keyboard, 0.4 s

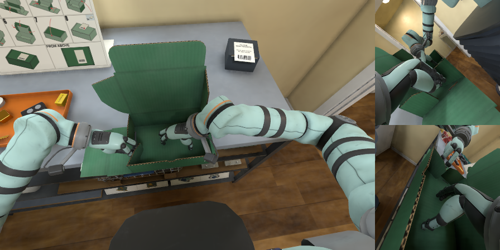R -20 470 205, -1 100 1, -97 -2 24, 70, tips 13 -2 105, 18 81 105, 3 80 105. L -147 447 169, 37 93 2, -93 37 -6, 0, tips 12 -41 100, 22 -39 105, 2 -40 105. Base. Head -8 50. Camera 1304, 2 86 50, 100 -2 0

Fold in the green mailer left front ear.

R> z2 L> d42 f2 s18 e4 j2
